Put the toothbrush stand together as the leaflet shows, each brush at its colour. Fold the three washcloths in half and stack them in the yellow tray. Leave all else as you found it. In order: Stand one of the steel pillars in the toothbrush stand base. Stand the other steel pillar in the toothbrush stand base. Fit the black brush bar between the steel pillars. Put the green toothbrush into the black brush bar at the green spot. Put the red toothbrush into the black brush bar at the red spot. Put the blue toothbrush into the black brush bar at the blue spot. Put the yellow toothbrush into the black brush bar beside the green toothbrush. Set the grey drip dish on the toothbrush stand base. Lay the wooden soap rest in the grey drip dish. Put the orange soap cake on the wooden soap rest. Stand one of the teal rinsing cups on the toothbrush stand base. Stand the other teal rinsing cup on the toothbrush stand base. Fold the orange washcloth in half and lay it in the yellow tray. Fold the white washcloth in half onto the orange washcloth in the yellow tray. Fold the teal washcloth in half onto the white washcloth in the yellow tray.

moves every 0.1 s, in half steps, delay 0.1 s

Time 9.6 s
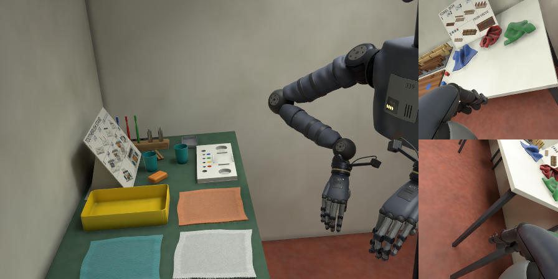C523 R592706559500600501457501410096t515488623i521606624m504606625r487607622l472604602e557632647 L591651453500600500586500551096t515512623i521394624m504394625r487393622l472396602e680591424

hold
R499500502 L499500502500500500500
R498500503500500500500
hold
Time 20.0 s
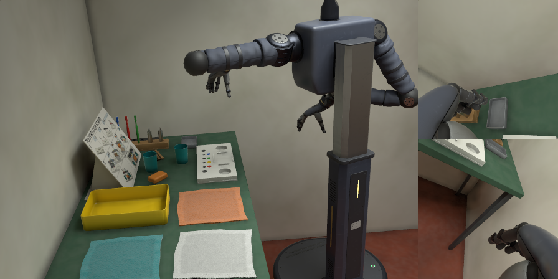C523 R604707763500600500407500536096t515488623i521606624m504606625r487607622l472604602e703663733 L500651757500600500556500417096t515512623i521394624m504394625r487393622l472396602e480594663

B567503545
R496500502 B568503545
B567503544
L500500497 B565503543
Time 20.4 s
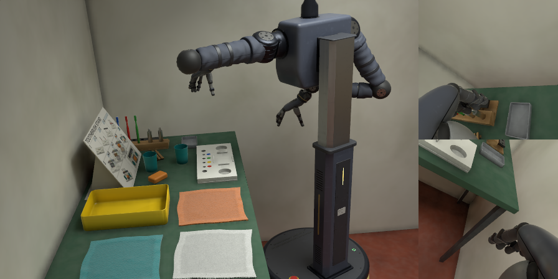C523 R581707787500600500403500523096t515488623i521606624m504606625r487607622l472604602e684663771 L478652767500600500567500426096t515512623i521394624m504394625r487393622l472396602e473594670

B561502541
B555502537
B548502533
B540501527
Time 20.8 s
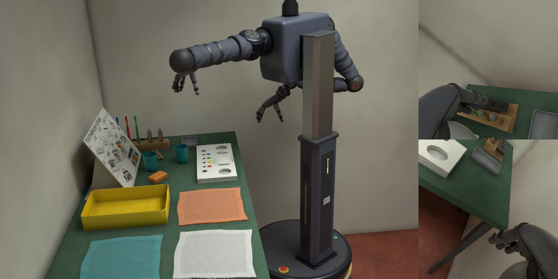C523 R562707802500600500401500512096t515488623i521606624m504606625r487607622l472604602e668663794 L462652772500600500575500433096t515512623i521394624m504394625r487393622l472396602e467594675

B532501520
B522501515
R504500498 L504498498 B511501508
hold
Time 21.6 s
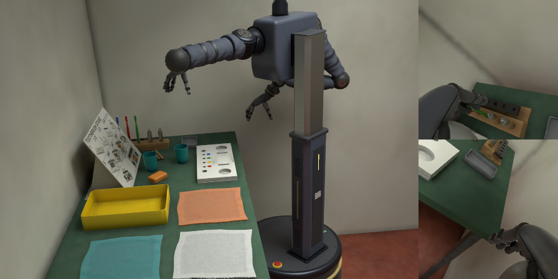C523 R551707810500600500400500507096t515488623i521606624m504606625r487607622l472604602e655663811 L453652774500600500578500438096t515512623i521394624m504394625r487393622l472396602e462594678

B500500500
Lr500502500
Li501500500m501500500r500520501l501508504
Li502500500r501552487l503537506
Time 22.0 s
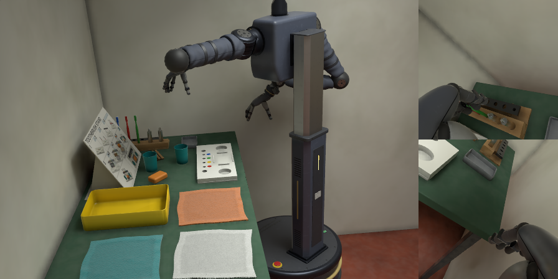C523 R551707810500600500400500507096t515488623i521606624m504606625r487607622l472604602e655663812 L453652774500600500578500438096t515512623i521394624m504394625r488395622l472396602e463594678

Li502500500m502500500r502562457l507561486
Lr502541447l506553460
Ll504526456
Lr501501488l500503474
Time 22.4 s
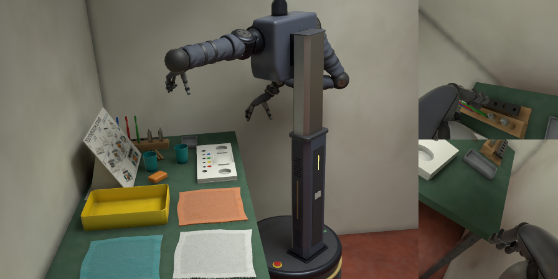C523 R551707810500600500400500507096t515488623i521606624m504606625r487607622l472604602e655663812 L453652774500600500578500438096t515512623i523394624m506394625r490460571l479462571e463594678

Lr500500498l500500492
L497502500500498500500t500496501i501507501m500504500r500500497l501499495
L485512504500486500500t500488501i500515501m500512500
L473524507500474500500i500514501m500512500
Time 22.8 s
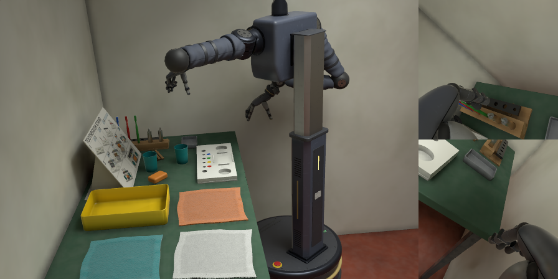C523 R551707810500600500400500507096t515488623i521606624m504606625r487607622l472604602e655663812 L452653774500600500581500441091t515507624i524403626m506399625r490460567l479461560e461594679

L467530511500468500500t500487500i500511500m500512500l500500499
L467532511500466500500t500488500i500511500m500512500
L467530511500466500500t500487500i500511500m500512500
L466528510500466500500t500487500i500511500m500512500
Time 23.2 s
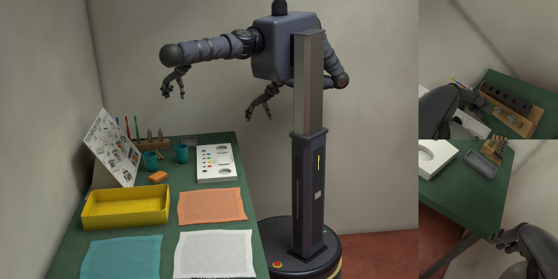C523 R551707810500600500400500507096t515488623i521606624m504606625r487607622l472604602e655663811 L444660776500600500593500463059t515491624i523418626m506415625r490460566l479461560e455590689

L466530510500466500500i500505500m500506500
L466530510499466502500t500497500i500503500m500505500
L466530510499468502500t500498500m500504500
L467528511500468500500t500494499i500506499m500505499r500499499l500500499
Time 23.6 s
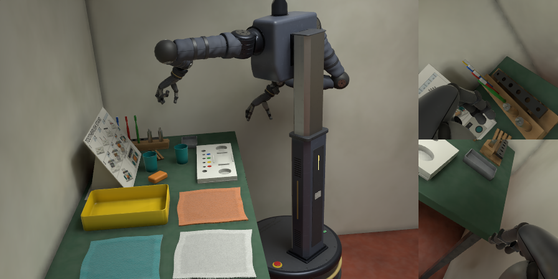C523 R551707810500600500400500507096t515488623i521606624m504606625r487607622l472604602e655663811 L437666779500600500599500487044t515483624i523424626m506423625r490460566l479461560e450589700

L469530510500466500500t500498500i500501500m500501500r500499500l501500500
L467530508500466500500
L467530508500468500500
L469530510500468500500
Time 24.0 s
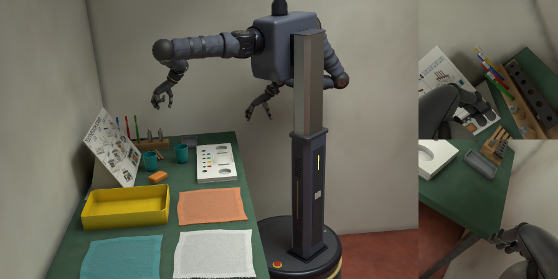C523 R551707810500600500400500507096t515488623i521606624m504606625r487607622l472604602e655663811 L431672780500600500600500510041t515481624i523426626m506425625r490459566l479461560e447590708

L475532507500476500500
L484534506500484500500
L488536504499488502500
L488536504499490502500
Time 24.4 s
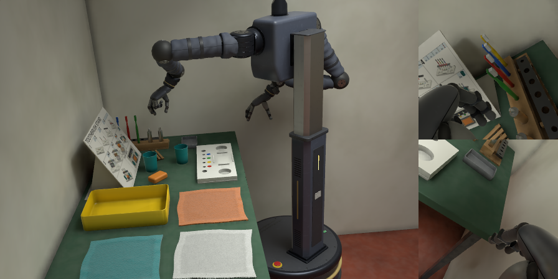C523 R551707810500600500400500507096t515488623i521606624m504606625r487607622l472604602e655663811 L425680782500600500596500527041t515481624i523425626m506425625r490459566l479461560e445593718

L488536504500490500500
L488536504500488500500
L487536505502488501500
L489534505502490501500
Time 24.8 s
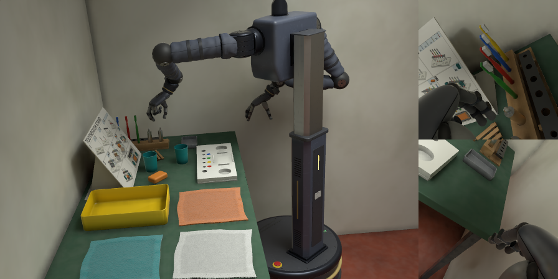C523 R551707810500600500400500507096t515488623i521606624m504606625r487607622l472604602e655663811 L423687783500600500594500534041t515481624i523425626m506425625r490459566l479461560e445596722

L493520503500494500500
L497506500
hold
hold
L503514500e500502507
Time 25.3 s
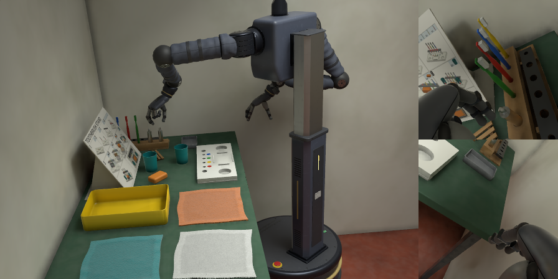C523 R551707810500600500400500507096t515488623i521606624m504606625r487607622l472604602e655663812 L422691783500600500593500538041t515481624i523425626m506425625r490459566l479461560e445599725

L504530498e500508510
L505538496e501514513
L505538496
L504534498
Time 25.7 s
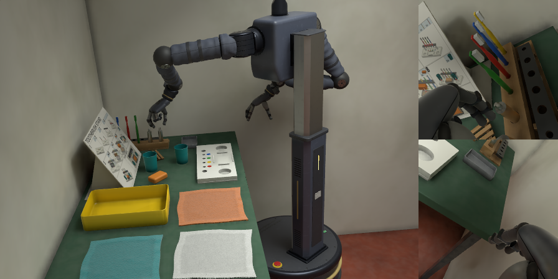C523 R551707810500600500400500507096t515488623i521606624m504606625r487607622l472604602e655663812 L422698783500600500593500538041t515481624i523425626m506425625r490459566l479461560e445602728

L500528500
L500526500
L500526500
L502526501
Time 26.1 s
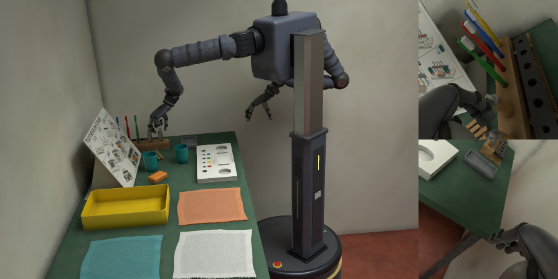C523 R551707810500600500400500507096t515488623i521606624m504606625r487607622l472604602e655663812 L423703782500600500593500538041t515481624i523425626m506425625r490459566l479461560e445604729

L500524500
L501514498
hold
L500500500
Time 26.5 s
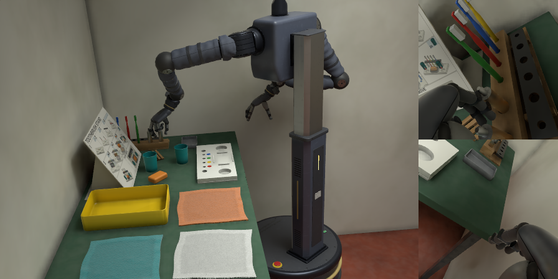C523 R551707810500600500400500507096t515488623i521606624m504606625r487607622l472604602e655663812 L423708782500600500593500538041t515481624i523425626m506425625r490459566l479461560e446607731

hold
hold
Lt500499500i500502500m500502500
Lt500496500i500506500m500505500
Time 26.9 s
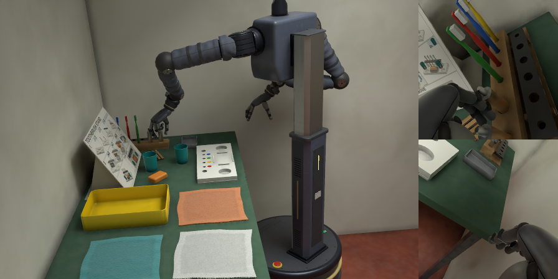C523 R551707810500600500400500507096t515488623i521606624m504606625r487607622l472604602e655663812 L423708782500600500593500538041t515481624i523425626m506425625r490459566l479461560e446607731

hold
Lt500496500i500506500m500505500
Lt500496500i500506500m500505500
Lt500496500i500506500m500505500
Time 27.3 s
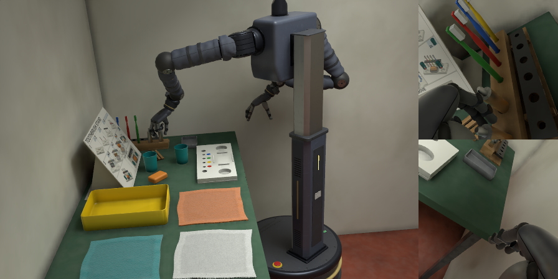C523 R551707810500600500400500507096t515488623i521606624m504606625r487607622l472604602e655663812 L423708782500600500593500538032t515477624i523431626m506430625r490459566l479461560e446607731

Lt500496500i500506500m500505500
Lt500496500i500506500m500505500
Lt500496500i500506500m500505500
Lt500495500i500507500m500505500
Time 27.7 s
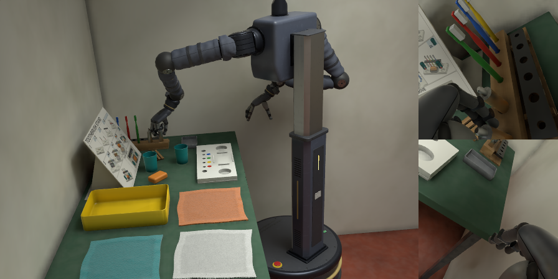C523 R551707810500600500400500507096t515488623i521606624m504606625r487607622l472604602e655663812 L423708782500600500593500538019t515473624i524439626m506437625r490459566l479461560e446607731

Lt499500500i500501499m500505500
Lt500501500m500505500
Lt500496499i499503498m500501499
Lt502480495i498512497m500506497r500500498l500500499
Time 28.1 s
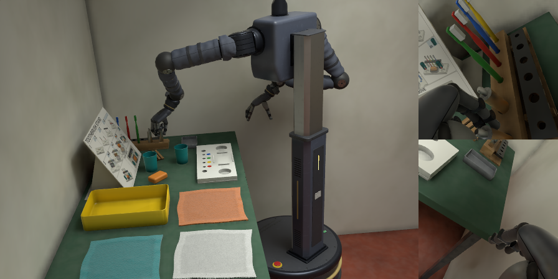C523 R551707810500600500400500507096t515488623i521606624m504606625r487607622l472604602e655663812 L423708782500600500593500538017t515473625i524440626m506442626r490459566l479461560e446607731

Lt503470490i497517495m500510495r500500497l500500497
Lt503471489i497517494m499511494
Li496518493m499512494r500500497l501500497
Lr500500497
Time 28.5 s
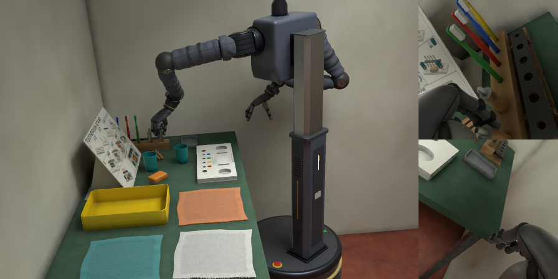C523 R551707810500600500400500507096t515488623i521606624m504606625r487607622l472604602e655663812 L423708782500600500593500538013t514470624i525442626m506442625r490460564l479461557e446607731

Ll501500498
Lr500500497l500500498
L500494500
L500486500t504473490r500499497l500500498
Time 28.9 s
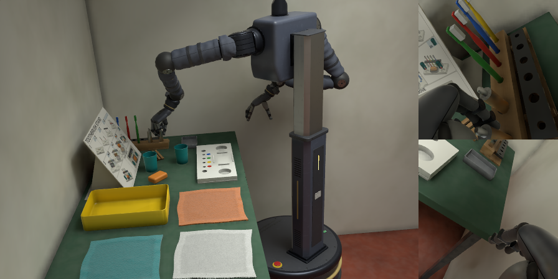C523 R551707810500600500400500507096t515488623i521606624m504606625r487607622l472604602e655663812 L423708782500600500593500538013t514470624i524442626m506442625r490460561l479461555e446607731

L500480500
L502480501
L502478501t505472489r500499498l500499499
L500474500t505468487i496521492m500514493
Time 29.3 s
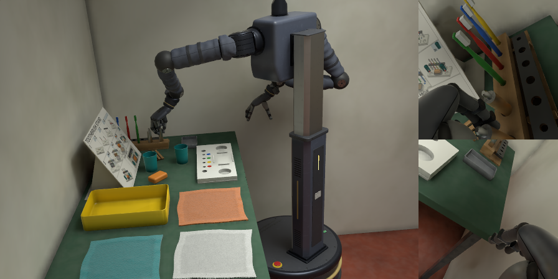C523 R551707810500600500400500507096t515488623i521606624m504606625r487607622l472604602e655663812 L423704782500600500593500538013t514470624i524442626m506442625r490459558l479461553e445605729

L500472500t506465484i496522490m500515492l500499499
L501472498t506463482i496524489m499517491r499499499l500499499
L501472498
L500472500r499499499l500499499
